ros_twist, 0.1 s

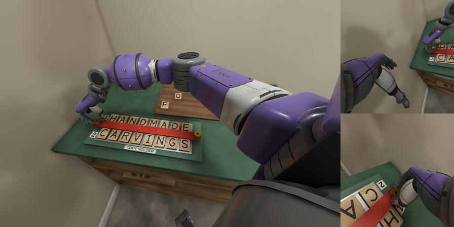R 613 -9 55, 0 0 -100, 47 88 0, 23, tips 14 26 124, 24 64 126, 6 64 125, -10 40 66. L 445 221 247, 0 0 -100, -100 0 0, 96, tips 15 12 123, 21 -106 124, 4 -106 125, -13 -107 122. Base. Head -40 47. Camera 152 -52 447, 52 -44 -73, -64 -76 0

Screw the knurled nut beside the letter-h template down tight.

right_twist: {linear: {x: -0.001, y: 0.000, z: -0.007}, angular: {x: 0.05, y: 0.04, z: -1.44}}
right_gripper: {position: 0.022}
right_thumb: {thumb_x: 0.000, thumb_y: 0.000, thumb_z: 0.000}
right_index: {index_x: 0.002, index_y: 0.002, index_z: 0.012}
right_middle: {middle_x: 0.000, middle_y: -0.011, middle_z: 0.010}
right_ring: {ring_x: 0.000, ring_y: 0.000, ring_z: 0.000}
left_twist: {linear: {x: 0.000, y: 0.000, z: 0.000}, angular: {x: 0.00, y: 0.00, z: 0.00}}
left_gripper: {position: 0.096}
left_thumb: {thumb_x: 0.000, thumb_y: 0.000, thumb_z: 0.000}
left_index: {index_x: 0.000, index_y: 0.000, index_z: 0.000}
left_middle: {middle_x: 0.000, middle_y: 0.000, middle_z: 0.000}
left_ring: {ring_x: 0.000, ring_y: 0.000, ring_z: 0.000}
cmd_vel: {linear: {x: 0.000, y: 0.000}, angular: {z: 0.00}}
head: {pan: 0.00, tilt: 0.00}
